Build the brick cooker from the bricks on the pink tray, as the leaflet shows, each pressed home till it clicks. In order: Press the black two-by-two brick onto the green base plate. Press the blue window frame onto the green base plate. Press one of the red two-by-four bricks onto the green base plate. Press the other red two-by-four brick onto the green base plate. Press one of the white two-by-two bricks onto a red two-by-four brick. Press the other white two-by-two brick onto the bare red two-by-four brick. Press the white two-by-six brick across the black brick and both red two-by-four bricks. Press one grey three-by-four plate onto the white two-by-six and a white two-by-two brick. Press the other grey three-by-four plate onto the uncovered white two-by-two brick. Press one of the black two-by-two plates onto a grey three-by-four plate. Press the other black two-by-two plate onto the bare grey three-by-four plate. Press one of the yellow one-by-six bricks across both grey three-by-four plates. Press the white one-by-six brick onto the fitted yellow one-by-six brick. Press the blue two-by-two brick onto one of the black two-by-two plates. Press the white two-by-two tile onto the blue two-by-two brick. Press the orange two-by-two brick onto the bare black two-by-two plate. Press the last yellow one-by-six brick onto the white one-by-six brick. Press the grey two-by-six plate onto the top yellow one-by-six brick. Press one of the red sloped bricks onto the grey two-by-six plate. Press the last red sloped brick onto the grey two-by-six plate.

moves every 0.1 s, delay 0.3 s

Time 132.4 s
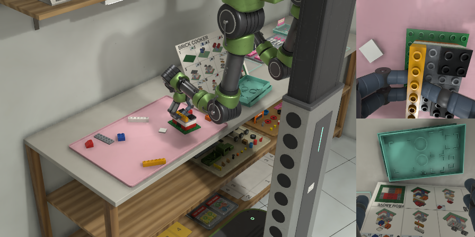C532 R582763823500600500439500420126t500425646i512574647m488574647e612743742 L501803732493600494578509562010t500512625i512486628m488486628e541744654

L501494499i500498499m500498499
L501487499
L499479500500498500500
L487469502501492500500t500502501i500499501m500499501
L472464506502484500500t500503502i500498501m500498501
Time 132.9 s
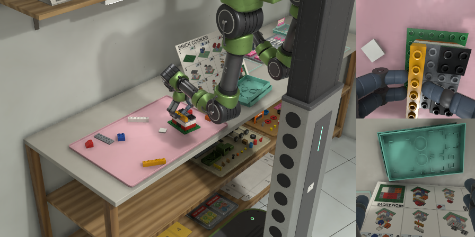C532 R582763823500600500439500420126t500425646i512574647m488574647e612743742 L500801731493600494578509562015t500515625i512483628m488483628e541744654

L453474510503475499500t500504504i500498502m500498502
L440489513503468499500t500504503m500498501
L432505515503464499500i500499501m500498501
L429515515504463499500t500502501
L429523515504463499500
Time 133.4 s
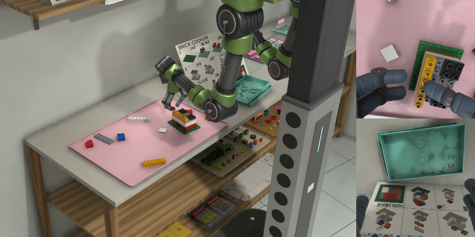C532 R582763823500600500439500420126t500425646i512574647m488574647e612743742 L494792733494600495569508571019t500518627i512482629m488482629e538744656

L431527514504464499500
L438530513503469500500
L448530511503474500500
L463527508502482500500
L477522504502488501500
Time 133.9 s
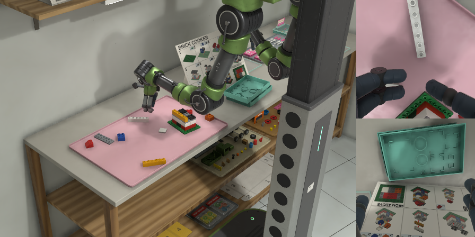C532 R582763823500600500439500420126t500425646i512574647m488574647e612743742 L464798740500600497524503597023t500521629i512481630m488480630e526740665

L489514502501493501500
hold
hold
hold
hold
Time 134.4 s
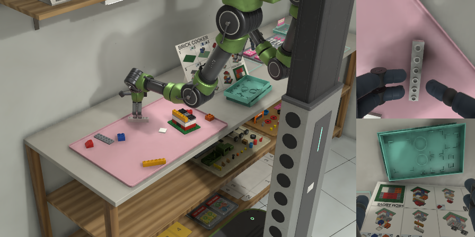C532 R582763823500600500439500420126t500425646i512574647m488574647e612743742 L452807742500600500502500600024t500521629i512481630m488480630e517736670

L501505499
L501510499501500500500
L501514499
L500515499
L500513499
L500509499
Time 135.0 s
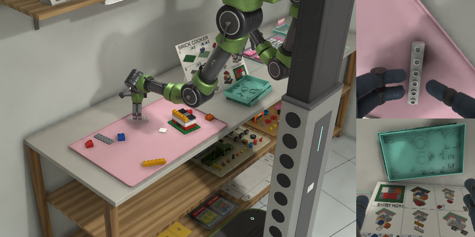C532 R582763823500600500439500420126t500425646i512574647m488574647e612743742 L452809742500600500502500600024t500521629i512481630m488480630e517736670

hold
hold
L501500499
hold
Lt500495500i500504500m500504500
